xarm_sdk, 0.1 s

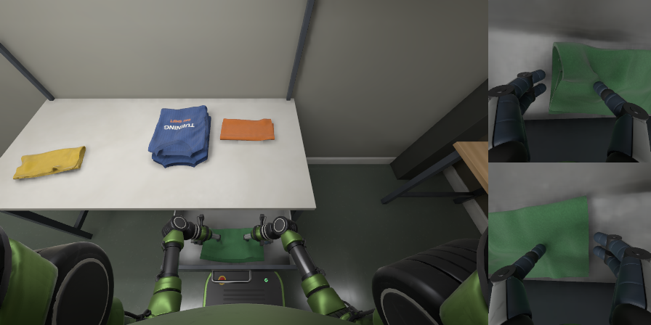R 301 -61 677, 0 11 -99, 1 -99 -11, 72, tips 0 -45 145, 12 44 147, -12 44 147. L 300 169 677, 0 -11 -99, 0 -99 11, 73, tips 0 46 145, 12 -44 147, -12 -44 147. Base. Head 0 57. Camera 101 0 1663, 54 0 -84, 0 -100 0
right.set_servo_cartesian([300.8, -60.6, 677.4, -173.8, 0.0, 0.3])
right.set_gripper_position(487)
right.move_thumb(0.0, -45.4, 145.2)
right.move_index(11.5, 44.0, 146.7)
right.move_middle(-11.5, 44.0, 146.6)
left.set_servo_cartesian([299.6, 169.1, 677.4, 173.9, 0.1, 0.2])
left.set_gripper_position(489)
left.move_thumb(0.0, 45.7, 145.3)
left.move_index(11.5, -44.2, 146.7)
left.move_middle(-11.5, -43.9, 146.7)
base.move(0.0, 0.0, 0.0)
head.move(0.0, 57.3)

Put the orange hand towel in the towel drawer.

right.set_servo_cartesian([300.3, -64.6, 677.0, -173.9, 0.0, 0.3])
right.move_thumb(0.0, -45.2, 145.2)
right.move_index(11.5, 44.1, 146.9)
right.move_middle(-11.5, 45.2, 146.5)
left.set_servo_cartesian([299.7, 172.7, 677.1, 174.0, 0.1, 0.2])
left.move_thumb(0.0, 45.8, 145.4)
left.move_index(11.5, -44.7, 146.7)
left.move_middle(-11.5, -44.1, 146.7)
